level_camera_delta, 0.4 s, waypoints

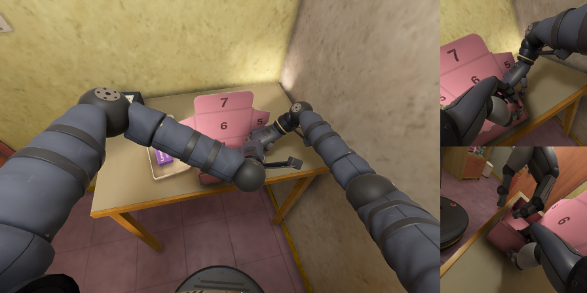R 132 616 427, -16 99 -4, -95 -17 -27, 3, tips 17 41 122, 24 59 125, 4 59 123, -12 57 120, -26 58 109. L 129 538 353, 31 93 19, 7 18 -98, 21, tips 15 -29 124, 21 -65 125, 4 -64 125, -13 -66 122, -28 -67 109. Base. Head 3 52. Camera 1443, 0 79 61, 100 0 0

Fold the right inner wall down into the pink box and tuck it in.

R499504500500500501497t497520492i496481492m501494498r501496498l501499500 L504508502500496499501t500500500i500500500m500500500r500500500 B500500500
